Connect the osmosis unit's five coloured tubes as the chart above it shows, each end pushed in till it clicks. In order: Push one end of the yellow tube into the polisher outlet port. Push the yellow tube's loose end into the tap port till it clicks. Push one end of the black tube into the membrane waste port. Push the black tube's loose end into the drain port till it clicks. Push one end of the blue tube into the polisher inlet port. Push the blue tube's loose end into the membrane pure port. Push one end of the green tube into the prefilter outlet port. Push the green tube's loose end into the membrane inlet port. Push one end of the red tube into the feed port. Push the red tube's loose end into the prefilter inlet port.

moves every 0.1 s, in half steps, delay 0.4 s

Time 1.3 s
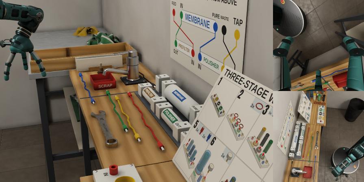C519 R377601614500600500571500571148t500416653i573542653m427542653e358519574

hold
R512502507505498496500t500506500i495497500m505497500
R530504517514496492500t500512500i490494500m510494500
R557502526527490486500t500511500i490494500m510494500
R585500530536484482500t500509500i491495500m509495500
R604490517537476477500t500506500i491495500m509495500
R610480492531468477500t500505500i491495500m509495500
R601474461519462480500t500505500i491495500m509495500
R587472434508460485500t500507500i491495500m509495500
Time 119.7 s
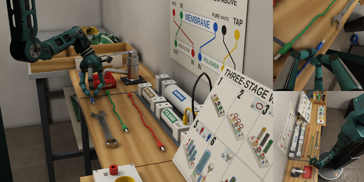C519 R448619592502582443415472456015t500484652i487492628m486508653e396564562

Rt500503499m499501501
Rt500505497m498501501
Rt500506495m496502502
Rt500501499m494503503
Rt500509499m497502502
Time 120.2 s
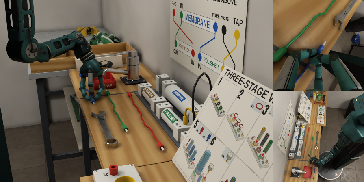C519 R448621591502582443415472456013t500486651i487492628m487507652e395564561

Rm515491492
Rt500513496m518490490
Rt500518489
Rt500521485
Rt500522485
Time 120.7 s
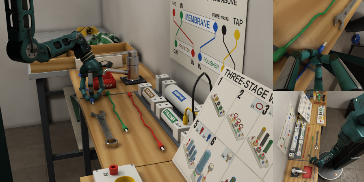C519 R448622591502582443415472456008t500492649i487492628m488507652e395564561

hold
Rt500522484
hold
hold
Rt500506494
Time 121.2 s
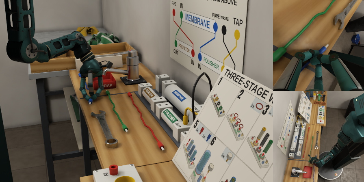C519 R448622591502582443415472456004t500496649i487492628m490506652e395564561

hold
hold
Rt500508493
R501488498499502498500t500510492
R505466496499506496500t500511491m517490491
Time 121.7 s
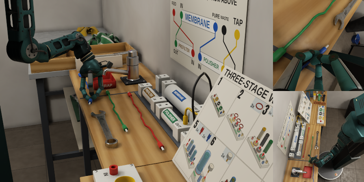C519 R448622590502582443415472456004t500495649i487492628m490506651e395564561

R505460496499506496500
R504474499
R502490499
hold
hold
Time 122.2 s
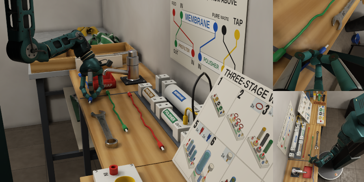C519 R448618590502582443413473459005t500495649i487492628m490506651e395564561

hold
R512476484498518486500
R522454469497536474500
R529456461499542467500
R529472461499540465500
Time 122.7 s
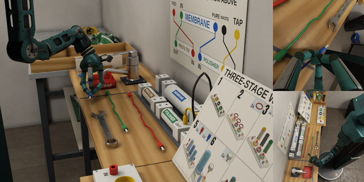C519 R449615590502582442413473459005t500495649i487492628m490506651e396564561

R527484463500538463500
R528488465500538463500
R530490465501536460500
R532490466503534458500
R532492466503530458500
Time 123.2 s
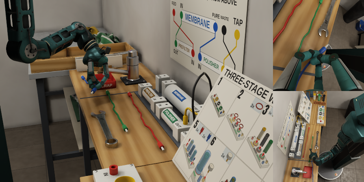C519 R456607581505581441400500492005t500495649i487492628m490506651e395564561

R534492466502528456500
R536490465502526454500
R536488465501524452500
R538486465503520451500
R538484465502516449500
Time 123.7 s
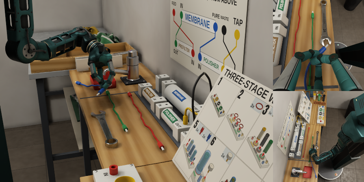C519 R464604571517578440410536522005t500495649i487492628m490506651e394564561

R538480465502512448500
R538478466502510448500
R539476468500506448500
R539472470499502446500
R540468472499498446500
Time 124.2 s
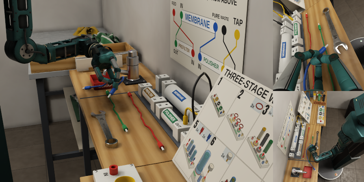C519 R475600562539567437439571537005t500495649i487492628m490506651e393563561

R539464477500494448500
R539460483500488448500
R539460489500484448500
R536460496499480451500
R537458504499476452500
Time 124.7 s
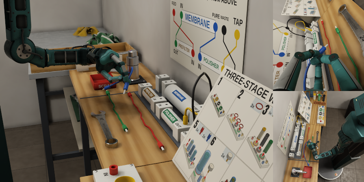C519 R486591554565542437479590538005t500495649i487492628m490506651e392563562

R538462516502472456500
R540468524508468460500
R546482524517468470500
R550500515528472482500
R547518489539488497500
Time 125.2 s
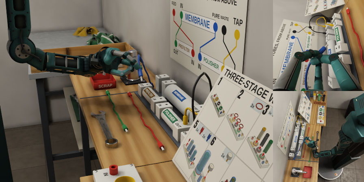C519 R497580554587508452512592537005t500495648i487492628m490506651e393564565

R536532459543504513500
R528538442544512525500
R520540438544514529500
R516536446540510532500
R515534456536504533500
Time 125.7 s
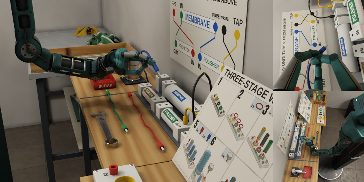C519 R509581554594508467515577561005t500495648i487492628m490506651e398564567

R515528473532494533500
R517520487527486530500
R519510501519482524500
R519506507513480517500
R515512508507482510500
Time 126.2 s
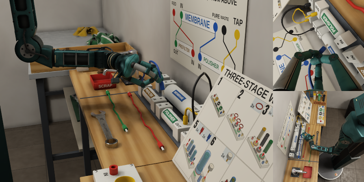C519 R513592541585545471500554584005t500495648i487492628m490506651e399564568

R510520507504486505500
R505518505501492504500
R503510503501496502500
hold
hold
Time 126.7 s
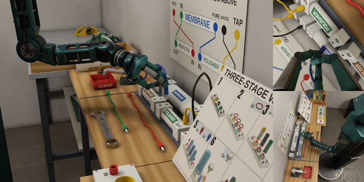C519 R517595543581558490480543588005t500495648i487492628m490506651e401564568

hold
R497508503504500501500
R495514505507500502500
R497516505507500502500
R501514502
R500512500
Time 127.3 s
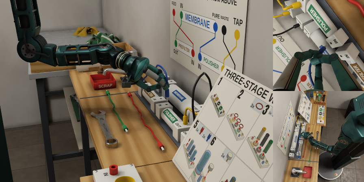C519 R518597544580559492478542588005t500495648i487492628m490506651e402564568

R500510500
R499508498
Rt500505498
R499502496t500511492
Rt500515489
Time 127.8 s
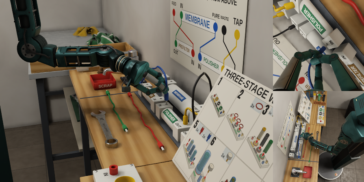C519 R517601544580560494477539589005t500495648i487492628m490506651e402564568

Rt500516488
Rt500518487
Rt500520486
hold
hold
